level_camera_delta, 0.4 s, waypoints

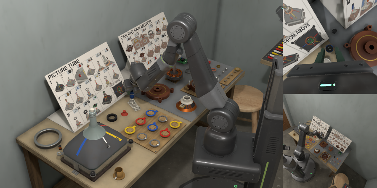R -48 1161 1647, -16 86 49, 95 -1 31, 34. Base. Camera 1198, 0 58 81, 100 0 0

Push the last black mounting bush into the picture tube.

R501499500500500500487 B500500500
